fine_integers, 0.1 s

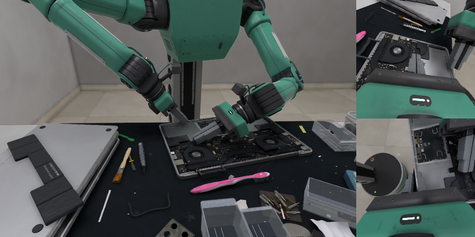R 461 -223 21, 4 64 -77, 100 -6 0, 12. L 584 -223 22, -10 -88 -46, -99 7 9, 1. Camera 1037 -436 346, -84 29 -47, 32 95 0
46119,-22346,2064,-18793,-17674,-6777,1163,58420,-22255,2174,15096,-15339,8233,106

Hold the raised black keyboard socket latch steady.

46168,-22336,2355,-18784,-17682,-6772,1868,58394,-22238,2159,15091,-15346,8212,418
